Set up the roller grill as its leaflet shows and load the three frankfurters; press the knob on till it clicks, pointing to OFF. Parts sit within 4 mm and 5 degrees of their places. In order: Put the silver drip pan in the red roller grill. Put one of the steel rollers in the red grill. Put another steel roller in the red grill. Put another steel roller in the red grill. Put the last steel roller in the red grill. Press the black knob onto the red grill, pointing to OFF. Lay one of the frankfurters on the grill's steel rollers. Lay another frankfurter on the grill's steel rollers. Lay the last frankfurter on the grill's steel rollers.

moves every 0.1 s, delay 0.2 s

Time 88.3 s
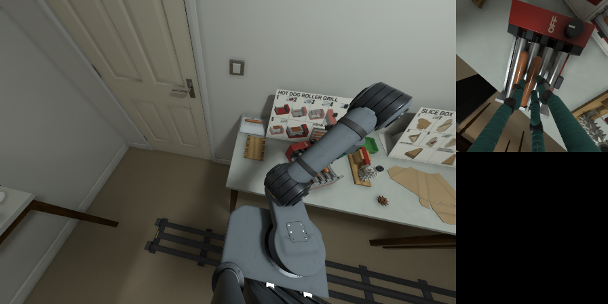C557 R620671345488599497526506596030e588564321

hold
R500507501
R500512501
R500513501
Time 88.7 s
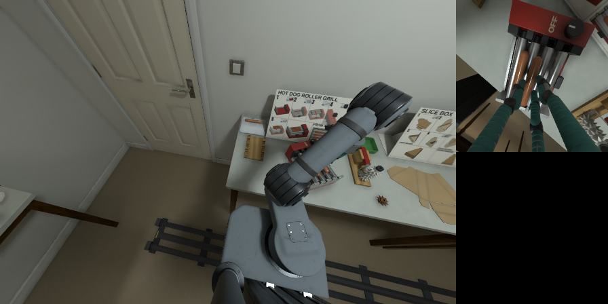C557 R620672345488599497526506596030e588564322

R500511500500500499500
hold
hold
hold
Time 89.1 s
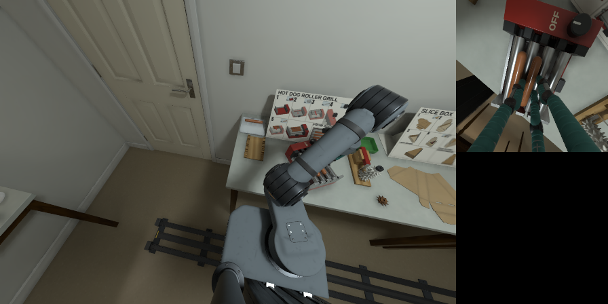C557 R619677345488599497526506596030e589567323

R500500500
R500501500500500500514
R500500500500500500506
hold
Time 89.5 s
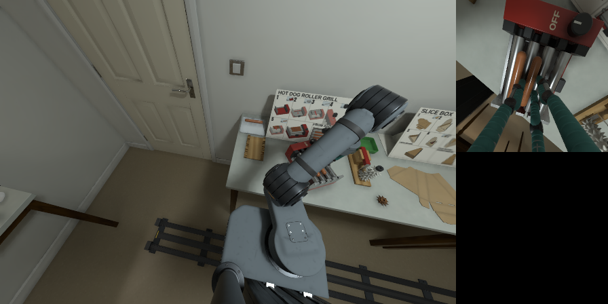C557 R619677345489599497526506596030e589567323

R499500500
hold
hold
hold
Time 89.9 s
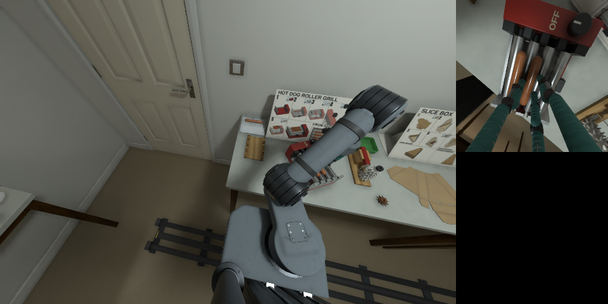C557 R620677345489599497526506596035e589566323

R500491500
R500482502500499500500
R491479511501492499500
R479482521502484497500
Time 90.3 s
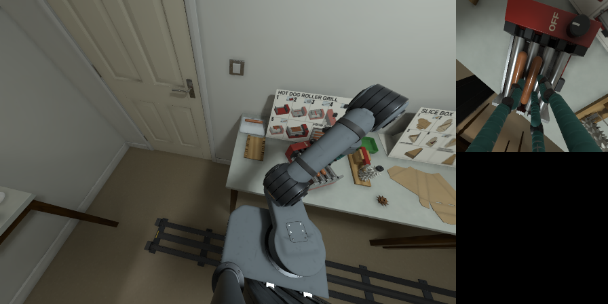C557 R619673346489599497525506597036e588564322

R467487530502477495500e465492511
R460492535503473495500e460495511
R458496537503472495500
R460498536503472495500
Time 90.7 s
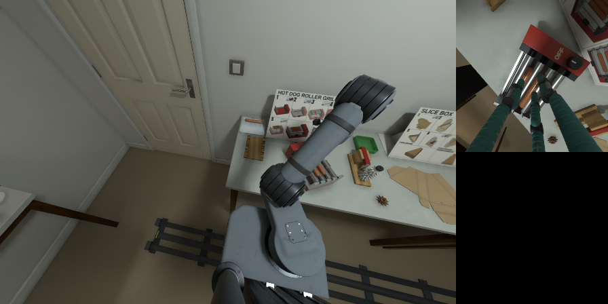C557 R607667358496600498494502600036e574560326

R461500538504471494500
R461501538504472494500
R459502538504472495500
R460503539504472495500
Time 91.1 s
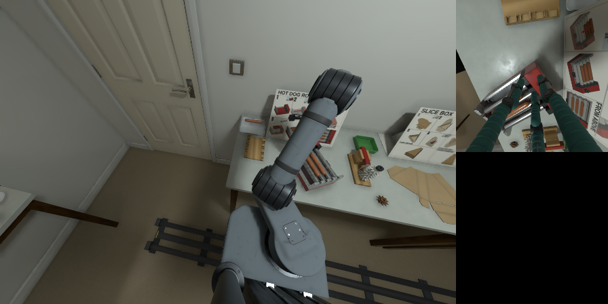C557 R590667374504600503453500588036e559560331

R462504540504472495500
R463505541504471495500
R463507541504471495500
R464509541504472495500
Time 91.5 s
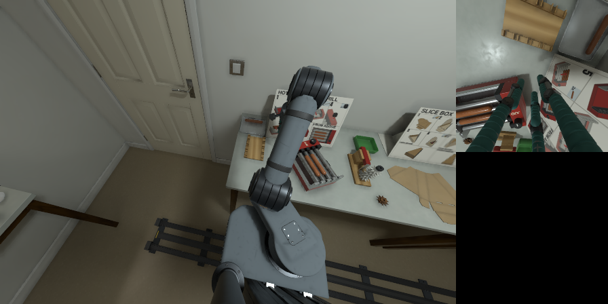C557 R573668391509599511420501560036e548563338

R466511542505472495500
R467512543505472495500
R470515544504473495500
R473518545504474495500
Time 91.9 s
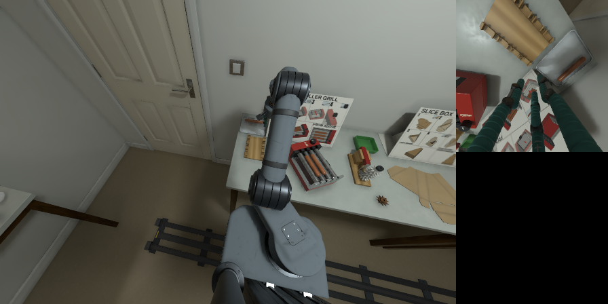C557 R558673410510597520403506522036e540569346

R477521545504475495500
R481523543504477496500
R487524537504482497500
R493523530503487498500
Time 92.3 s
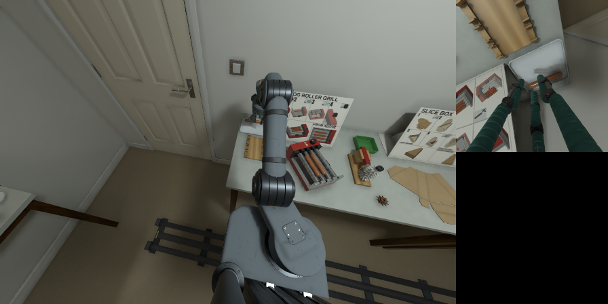C557 R547682429509596527402514484036e537584356

R498518520503492499500
R501514512502496500500
R502507506
hold
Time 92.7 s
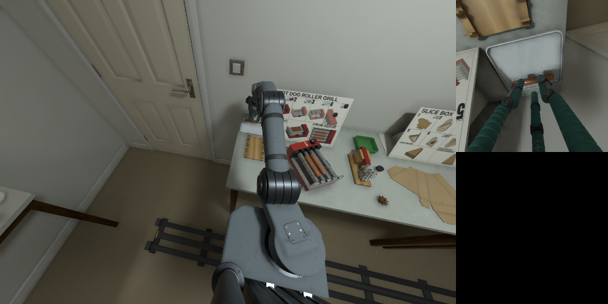C557 R545690438507595531406517471036e538596361

hold
hold
hold
R501507502
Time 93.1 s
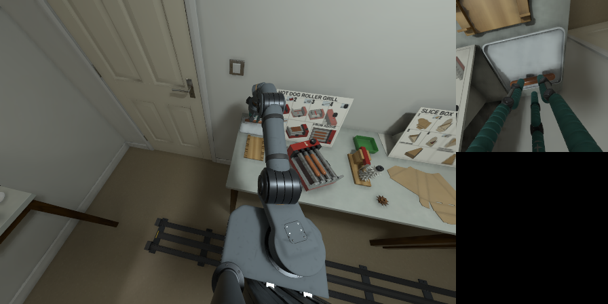C557 R546691439507595531406516471036e539596362

R502514505
R502517506
R502514505
R501511503
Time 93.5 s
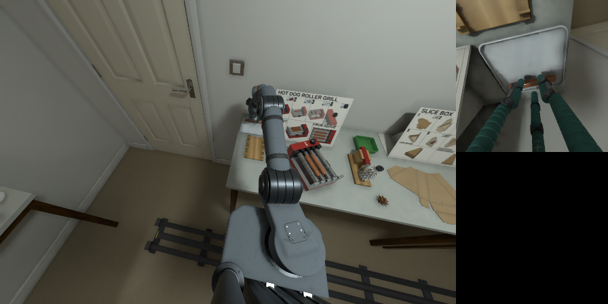C557 R546695440507595531406516471036e539602363

R500509503
R501506503
hold
hold
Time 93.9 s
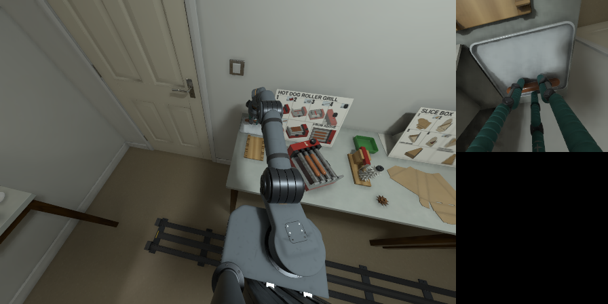C557 R547699442507595531406516471036e540607364

R500500500501499500489
hold
R500500500500500500500
hold
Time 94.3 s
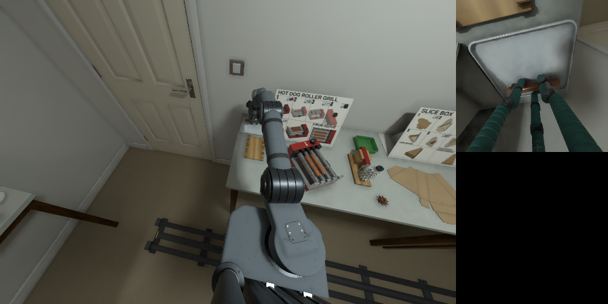C557 R547699442507594532406517471036e540607364

R500500500
hold
hold
hold
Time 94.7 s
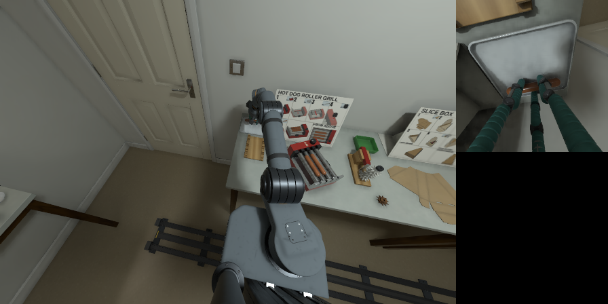C557 R547699442507595532406516471033e540607364

hold
hold
R500500500500500500492
hold
hold
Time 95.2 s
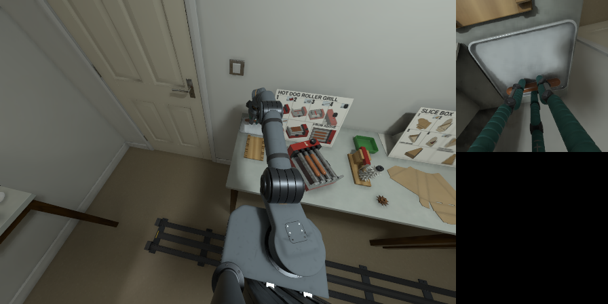C557 R547699442507594532406516471030e540607364

hold
hold
R500491500
R499482498
R495476489499501501500
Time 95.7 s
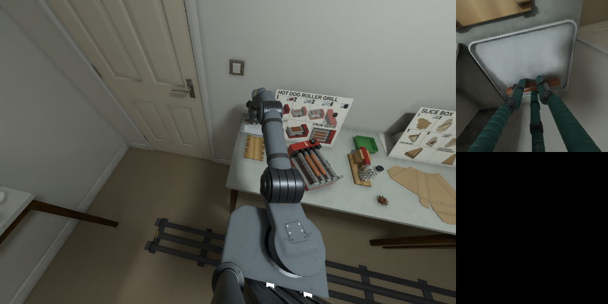C557 R547699442507595532406516471030e540606363

R491474477497503501500
R489472466494505502500
R490473457492507502500
R495475452491508503500e492462480
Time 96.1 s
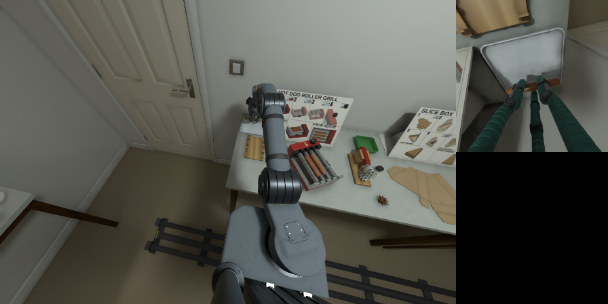C557 R544689435506595530405514473030e537589359

R501477450489509503500
R507479450488511503500
R513481451487512503500
R520483452487513504500
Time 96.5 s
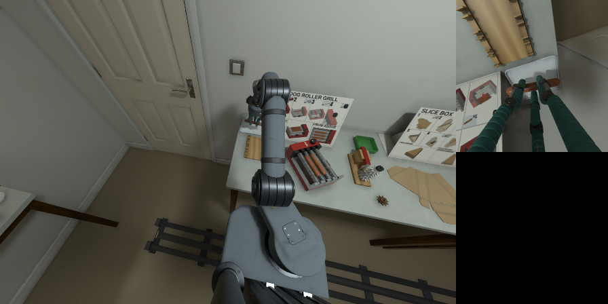C557 R543678415504598518402507484030e536573351

R526485453488513503500
R531487456488514503500
R535489458489514502500
R539491462490514502500
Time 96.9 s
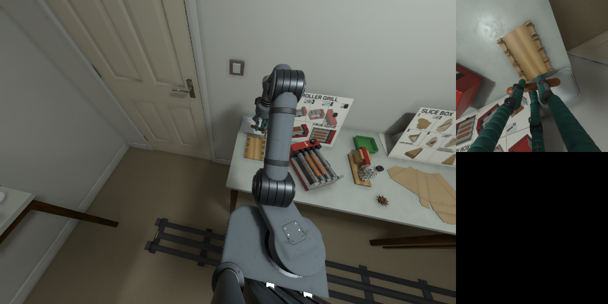C557 R551670394501600501400501502030e543565344

R541493464492514501504
R544494466493514501500
R545495469495514500500
R547497471496513500500
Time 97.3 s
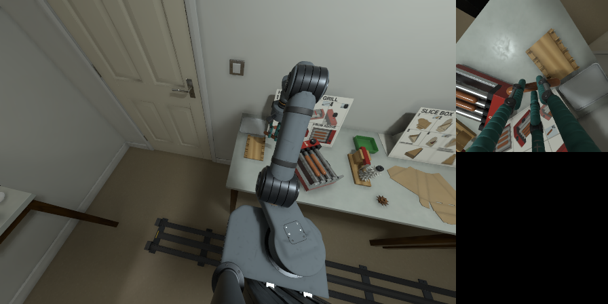C557 R567666378497599489403500523030e554561339

R547498473498513500500
R547499475499513500500
R548500476500513500500
R549501477501513500500
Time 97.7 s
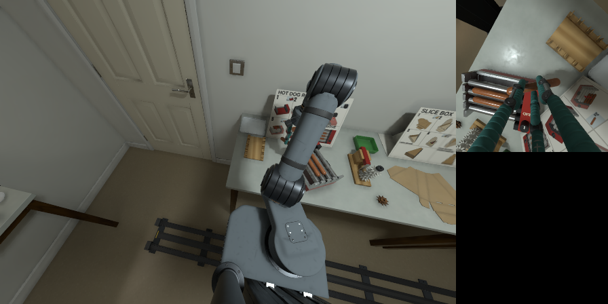C557 R587665366494599486409500542030e568559334

R548502478502513500500
R548503479503512500500
R546504479504512500500
R539505482504510500500e526507487
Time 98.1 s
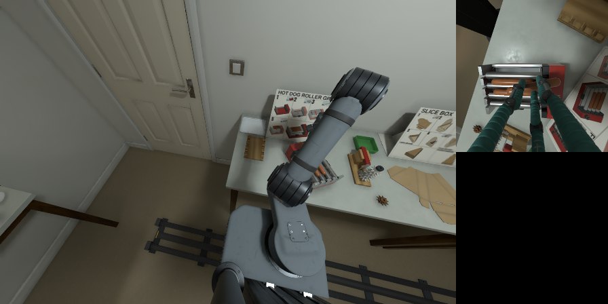C557 R608666356491599489419499559030e583560328

R531507484503508500500
R519509489502506500500
R510508494
R503505497
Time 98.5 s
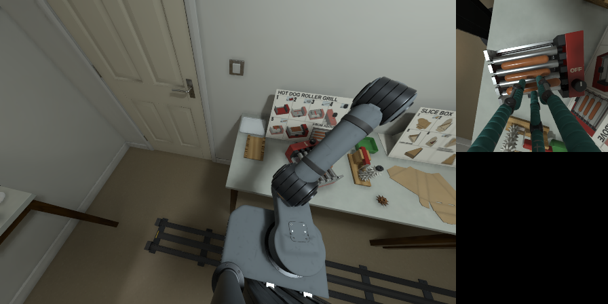C557 R624669348488599496429495570030e593563323

R500502499
hold
hold
hold
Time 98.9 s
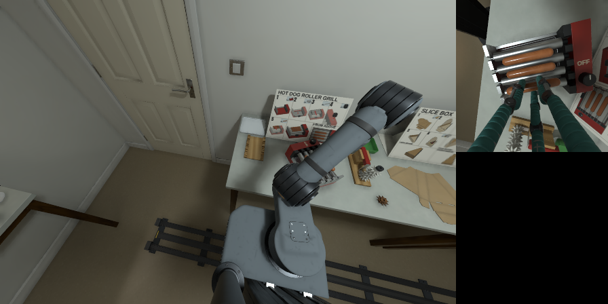C557 R625671347489599496430494571030e594563322

R500506501500501500500
R500513501
R500515501
R500512501
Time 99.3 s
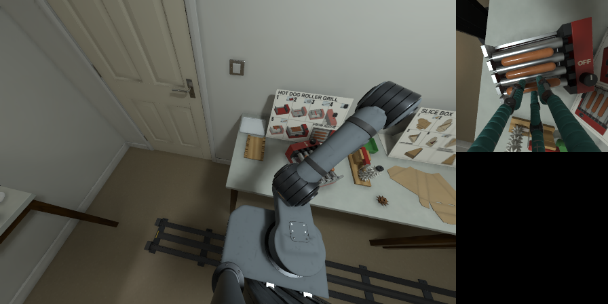C557 R625673347488599496430495571030e595565323

R500506500
hold
hold
hold
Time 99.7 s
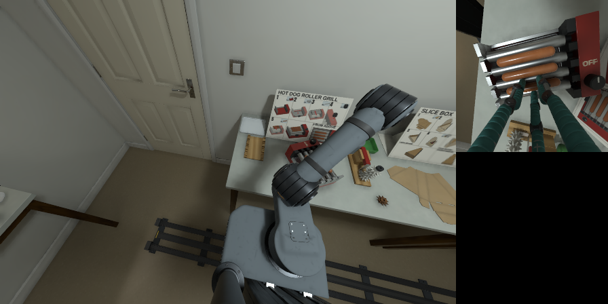C557 R625677347489599496430495571030e595566324

R500500500500500501514
R500500500500500501505
hold
hold
hold
